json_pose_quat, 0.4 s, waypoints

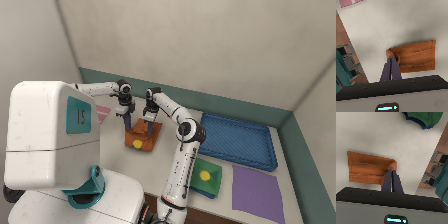R 500 -41 144, -14 5 -99, -99 -7 14, 5. L 500 90 144, -14 -5 -99, 99 -6 -14, 4. Base. Camera -67 -245 887, 71 14 -69, 25 -96 7
{"right": {"position": [0.500, -0.041, 0.144], "rotation": [0.028, 0.727, -0.683, -0.069], "gripper": 0.005}, "left": {"position": [0.500, 0.090, 0.144], "rotation": [0.030, -0.724, -0.686, 0.070], "gripper": 0.004}, "base": [0.000, 0.000, 0.000]}

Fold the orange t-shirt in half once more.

{"right": {"position": [0.553, -0.041, 0.137], "rotation": [0.023, 0.716, -0.695, -0.057], "gripper": 0.002}, "left": {"position": [0.553, 0.090, 0.137], "rotation": [0.021, -0.712, -0.699, 0.058], "gripper": 0.001}}
